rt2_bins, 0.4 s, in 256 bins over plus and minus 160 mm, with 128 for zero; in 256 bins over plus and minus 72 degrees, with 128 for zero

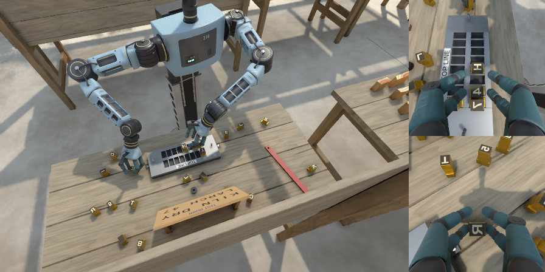R 367 -524 902, 37 -40 -84, -73 -69 0, 15, tips 19 -15 131, 19 16 131, -19 22 132, -19 -21 131. L 393 -210 947, -12 -55 -83, -98 22 -1, 36, tips 19 26 131, 19 -26 131, -19 -26 131, -19 26 131. Base. Camera 882 -415 1791, -48 27 -84, 51 86 -1

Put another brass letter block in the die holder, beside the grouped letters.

0 128 129 160 128 128 128 255 128 133 126 128 121 125 128 118 125 128 138 125 129 156 164 134 127 124 161 128 131 128 128 125 128 128 126 128 128 130 128 128 128 128
